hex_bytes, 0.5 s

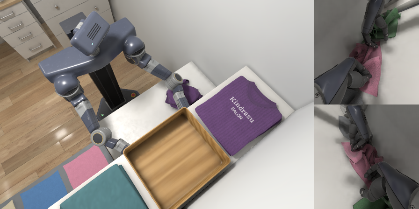R 67 1263 84, 0 100 0, 100 0 -7, 34, tips 15 22 124, 21 71 126, 4 72 125, -12 72 121, -28 74 109. L 180 1268 189, 0 100 -4, -1 4 100, 0, tips 15 -51 122, 23 -52 126, 4 -49 125, -13 -48 122, -28 -50 109. Base. Camera 1286, 0 93 37, 100 0 0

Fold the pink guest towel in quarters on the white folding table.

8047D27818008008008CC7FE7CF8008018358017FF8328007FA82D80080283B80180680079F800800800E6D7BCA1C8EE8196BA86D7F271C84A7FF78B7FF80078B800800800800
